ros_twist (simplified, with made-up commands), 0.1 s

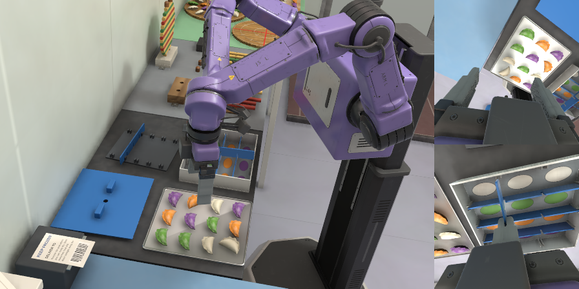R 407 -27 80, -5 2 -100, -37 -93 0, 2. L 520 297 227, 0 0 -100, 0 -100 0, 94. Base. Camera 726 1117 926, -23 -79 -57, -97 22 9

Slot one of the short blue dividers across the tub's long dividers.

right_twist: {linear: {x: 0.000, y: -0.004, z: -0.016}, angular: {x: 0.00, y: 0.00, z: 0.00}}
right_gripper: {position: 0.000}
left_twist: {linear: {x: 0.000, y: 0.000, z: 0.000}, angular: {x: 0.00, y: 0.00, z: 0.00}}
left_gripper: {position: 0.094}
cmd_vel: {linear: {x: 0.000, y: 0.000}, angular: {z: 0.00}}
